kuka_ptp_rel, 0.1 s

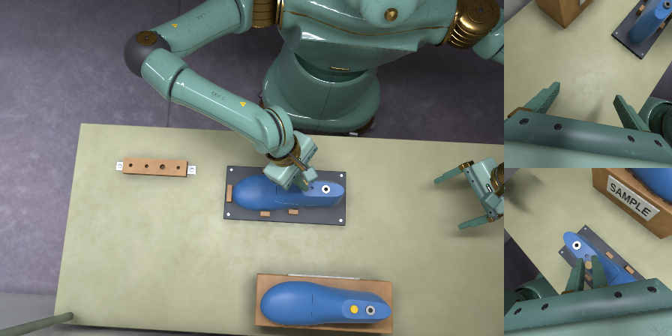R joints 141 44 -99 113 -92 72 -11, 560 -89 139, 27 45 -85, 86 -50 1, 14. L joints 107 64 -61 112 -109 101 -41, 563 241 118, 26 -43 -87, -86 -51 -1, 100. Torso joints 106. Base. Camera 747 -176 1114, -20 -3 -98, -12 99 -1

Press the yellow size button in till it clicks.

R: GRIP(0.0)
